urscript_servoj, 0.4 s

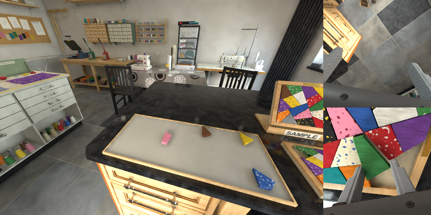R joints 97 116 -93 58 -95 91 -129, 79 -753 50, 0 0 -100, 95 -31 0, 44. L joints 15 141 33 99 -24 115 -145, 218 263 433, 0 0 -100, 0 100 0, 110. Torso joints 451. Base. Head -23 31. Camera 123 -35 413, 79 -34 -51, -39 -92 0
servoj([1.6981, 2.0160, -1.6264, 1.0140, -1.6506, 1.5903, -2.2583]) # right
rq_move(154) # right
servoj([0.2572, 2.4549, 0.5832, 1.7319, -0.4225, 2.0063, -2.5265]) # left
rq_move(0) # left
set_torso([0.451])
set_base([0.000, 0.000, 0.0000])
set_head([-0.4030, 0.5354])

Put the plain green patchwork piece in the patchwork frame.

servoj([1.7021, 2.0175, -1.6451, 1.0178, -1.6443, 1.5771, -2.2634]) # right
rq_move(168) # right
set_base([0.000, 0.000, 0.0002])
